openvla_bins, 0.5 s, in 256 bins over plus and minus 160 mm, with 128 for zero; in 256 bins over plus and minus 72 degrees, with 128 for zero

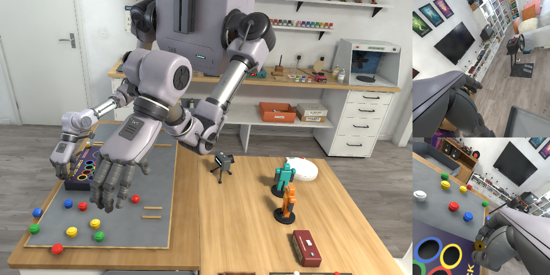R -560 153 1218, -7 87 48, -21 46 -86, 18, tips 15 29 124, 22 63 125, 5 62 125, -12 43 56, -28 40 51. L -156 87 566, -7 87 48, 58 -36 73, 96, tips 15 12 123, 26 -105 124, 5 -106 125, -16 -106 122, -40 -102 103. Base. Camera 1723, 7 -87 -48

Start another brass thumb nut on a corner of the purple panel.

128 132 130 128 130 129 9 128 128 128 128 128 128 128 128 128 128 128 128 128 128 128 128 128 128 128 128 128 255 128 128 128 128 128 128 128 128 128 128 128 128 128 128 128 128 128 128
